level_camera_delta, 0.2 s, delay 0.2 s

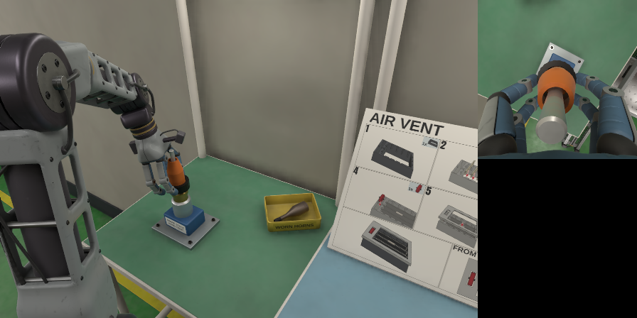R -207 530 704, 23 97 -2, -12 1 -99, 54, tips 18 -36 147, 18 34 147, -18 26 146, -18 -26 147. Camera 684, -3 55 83, 100 6 0

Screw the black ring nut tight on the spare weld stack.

R506500513501587501482t500529492i500464487m500473489r500527489
